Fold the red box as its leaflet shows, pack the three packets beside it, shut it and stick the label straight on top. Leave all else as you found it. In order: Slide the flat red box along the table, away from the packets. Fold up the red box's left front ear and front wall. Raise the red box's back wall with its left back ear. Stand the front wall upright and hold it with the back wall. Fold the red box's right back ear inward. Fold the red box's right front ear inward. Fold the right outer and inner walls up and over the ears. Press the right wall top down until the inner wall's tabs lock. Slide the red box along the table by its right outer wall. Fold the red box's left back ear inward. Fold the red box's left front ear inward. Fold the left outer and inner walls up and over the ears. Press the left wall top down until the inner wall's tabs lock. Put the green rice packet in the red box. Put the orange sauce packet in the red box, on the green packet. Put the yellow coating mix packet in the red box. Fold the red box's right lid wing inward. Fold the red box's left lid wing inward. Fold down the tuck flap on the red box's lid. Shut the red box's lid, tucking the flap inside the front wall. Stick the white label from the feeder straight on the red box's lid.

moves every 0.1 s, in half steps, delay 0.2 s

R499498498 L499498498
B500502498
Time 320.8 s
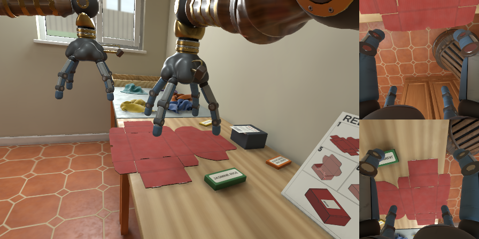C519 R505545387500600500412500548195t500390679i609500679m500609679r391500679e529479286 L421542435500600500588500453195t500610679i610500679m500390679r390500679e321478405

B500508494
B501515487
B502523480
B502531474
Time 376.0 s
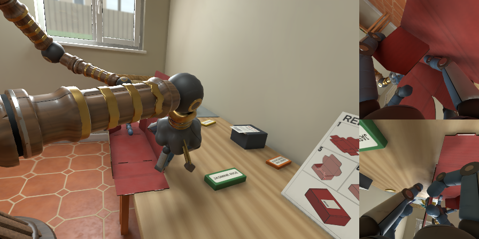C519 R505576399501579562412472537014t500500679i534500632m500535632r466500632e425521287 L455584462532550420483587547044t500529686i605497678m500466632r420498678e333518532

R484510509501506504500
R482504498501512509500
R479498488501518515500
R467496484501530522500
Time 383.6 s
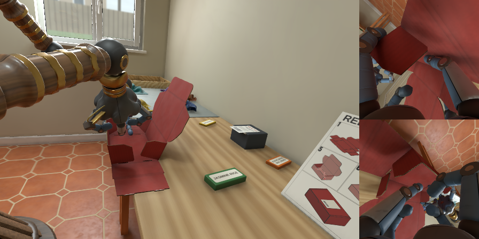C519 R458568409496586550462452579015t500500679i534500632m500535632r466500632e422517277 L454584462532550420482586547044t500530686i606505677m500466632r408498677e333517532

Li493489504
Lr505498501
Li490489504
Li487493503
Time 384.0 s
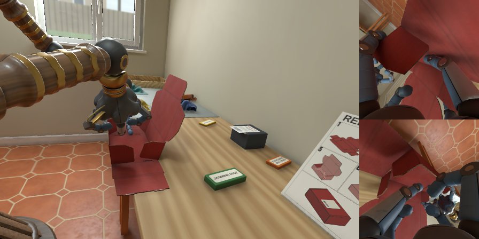C519 R458568409496586550462452579015t500500679i534500632m500535632r466500632e422517277 L454584462532550420483586547044t500530686i606498679m500466632r409498677e333517533

Li488497503
R499498497
hold
Li500506499r504502501
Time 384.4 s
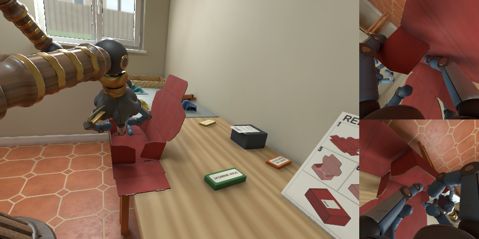C519 R458568408496586550462452579015t500500679i534500632m500535632r466500632e422517277 L454584462533550420483587547044t500529686i602495680m500466632r409498678e333518532

Li502510498r515504502
Li505510496r515506501
Li502510497r515506501
Li496505500r515506501
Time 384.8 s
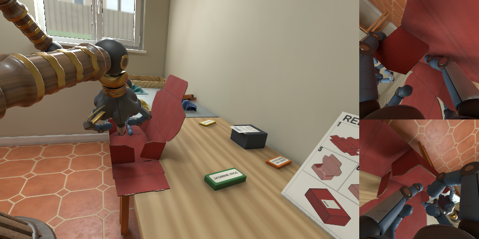C519 R458568408496586550462452579015t500500679i534500632m500535632r466500632e422516277 L455583462533550420483587547045t500531686i608504676m500466632r414501678e333518532

Li488499504r515504500
Li488492505r515501500
hold
hold
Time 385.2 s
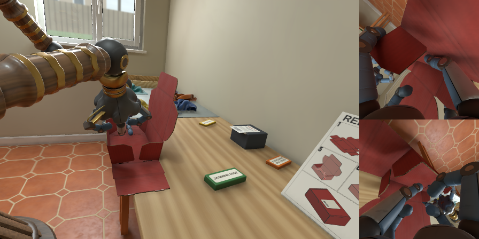C519 R458568408496586550462452579015t500500679i534500632m500535632r466500632e422517277 L454583462533550420483587547045t500531686i607505676m500466632r418503679e333518532

hold
hold
R511500451508502503500
R522504402515502505500
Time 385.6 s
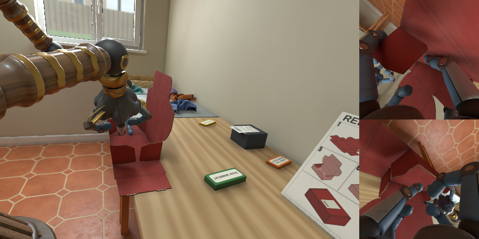C519 R458568408496586550462452579015t500500679i534500632m500535632r466500632e422517277 L454584462533550420483587547045t500530686i605502678m500466632r420502678e333518532

R526508378517504506500
R527514376517504506500
R526530380514502507500
R524544385513502507500
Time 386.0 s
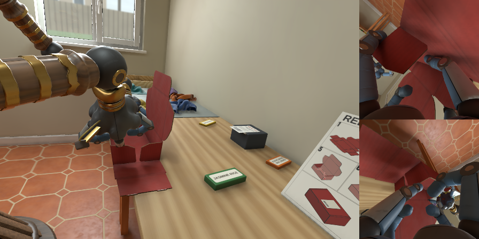C519 R464569385494580560466442574015t500500679i534500632m500535632r466500632e404514260 L454583462533550420483587547045t500530686i605502678m500466632r420502678e332518532

R521552393511502506500
R521554399511502506500
R520562424
R522570457502502501500
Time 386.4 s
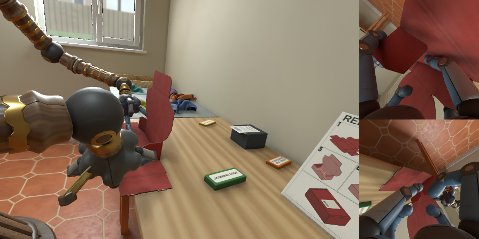C519 R469580361492573568470433568015t500500679i534500632m500535632r466500632e389515254 L454584462533550420483587547045t500530686i605502678m500466632r420502678e333518532

R519564483500500500500
R514552496
R509538505
R504528512
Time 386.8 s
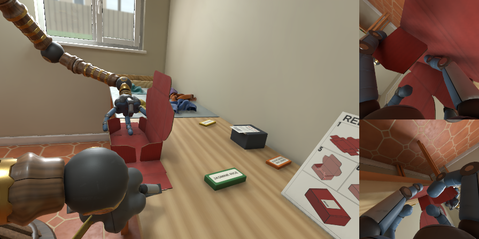C519 R473595355491571569470432567015t500500679i534500632m500535632r466500632e389520258 L454584462533550420483587547045t500530686i605502678m500466632r420502678e333518532

R498516518
R493506525
R493500527
R493496525500502500500e509500503
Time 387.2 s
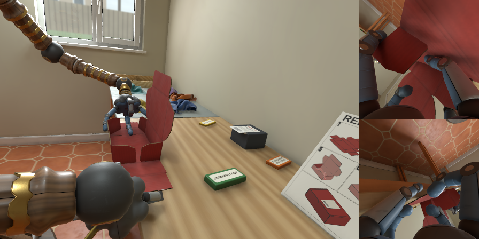C519 R473599359491572569470432567015t500500679i534500632m500535632r466500632e391522261 L454584462533550420483587547045t500530686i605502678m500466632r420502678e333518532

R493486521499504504500e511496500
R495476515498504506500e510494497
R496460511498510512500e511488493
R496444511498516518500e515482488
